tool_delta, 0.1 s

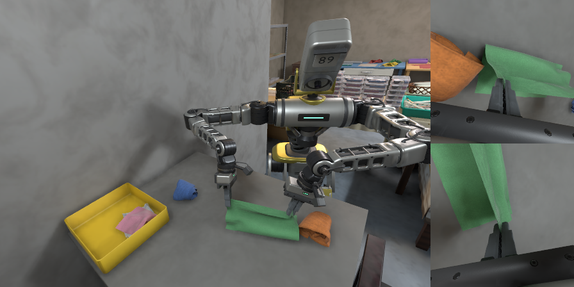R 2 556 595, -3 95 -32, -29 -32 -90, 2. L 213 556 532, -31 95 4, -92 -31 23, 2. Base. Camera 637, -4 45 89, 100 8 0

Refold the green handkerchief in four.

R500488504495500500502 L490497507500503504502 B500500500
